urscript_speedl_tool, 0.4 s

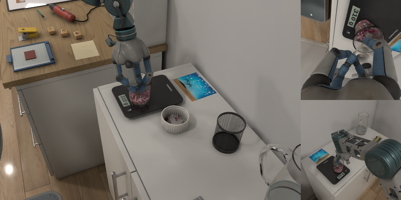R -36 582 686, 17 96 -24, 98 -18 -1, 0, tips 0 -9 156, 62 0 162, 0 10 157, 8 0 142. Camera 709, 1 68 73, 100 -1 0

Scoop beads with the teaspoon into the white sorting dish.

speedl(in_tool([-0.032, -0.006, 0.012, -0.08, 0.63, 0.12]), a=5)
rq_move(254)
set_thumb([0.000, 0.000, 0.000])
set_index([0.000, 0.000, 0.000])
set_middle([0.000, 0.000, 0.000])
set_ring([0.000, 0.000, 0.000])
